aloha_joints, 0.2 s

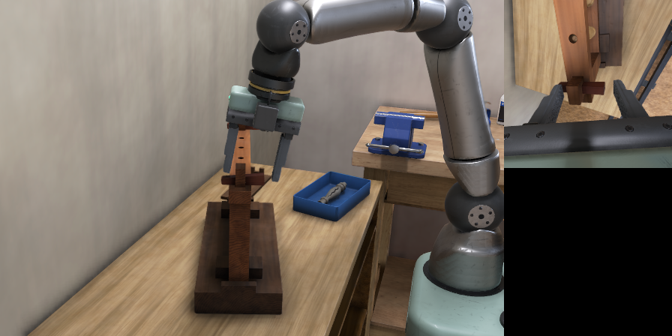R joints -11 13 44 85 -16 77 126, 401 350 249, 17 5 -98, -93 -32 -18, 67. Torso joints 247. Base. Camera 134 1178 568, 29 -89 -34, -95 -31 2
[-0.191, 0.235, 0.759, 1.486, -0.271, 1.343, 2.206, 0.60, 0.247, 0.000, 0.000, 0.000]

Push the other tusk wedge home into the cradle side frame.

[-0.196, 0.228, 0.759, 1.453, -0.265, 1.380, 2.200, 0.60, 0.247, 0.000, 0.000, 0.000]
